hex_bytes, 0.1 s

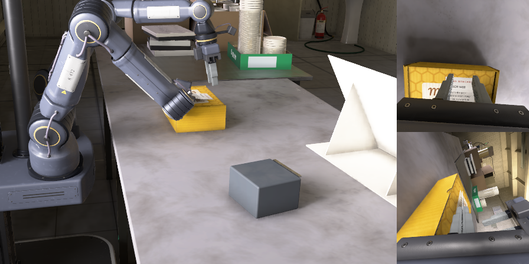R -46 430 1500, 0 16 99, 24 -96 16, 0. L 56 397 1562, 18 98 -1, 23 -5 -97, 36. Base. Camera 532, 1 35 94, 100 -2 0

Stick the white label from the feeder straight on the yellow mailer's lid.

800800800800800800FFF800800800800800800AB7800800800
